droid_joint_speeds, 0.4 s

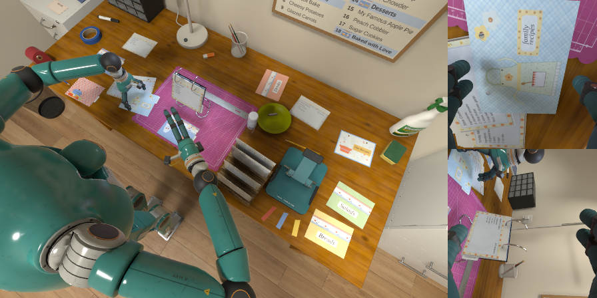R joints 26 84 -39 132 3 9 73, 391 -129 283, 45 88 -15, 17 8 98, 119, tips 0 -69 146, 12 67 147, -12 67 147. L joints 53 49 -49 91 65 -90 57, 474 240 50, 0 0 -100, -98 -21 0, 109, tips 0 64 146, 12 -62 147, -12 -62 147. Torso joints 484. Base. Camera 212 -457 948, 28 20 -94, 54 -84 -1

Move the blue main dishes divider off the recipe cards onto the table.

[0.00, 0.00, 0.00, 0.00, 0.00, 0.00, 0.00, 0.05, 0.000, 0.000, 0.000, 0.000, 0.000, 0.000, 0.000, 0.000, 0.000, -0.01, -0.01, -0.01, -0.04, -0.01, 0.02, 0.00, 0.13, 0.000, 0.000, 0.000, 0.000, 0.000, 0.000, 0.000, 0.000, 0.000, 0.000, 0.000, 0.000, 0.000]
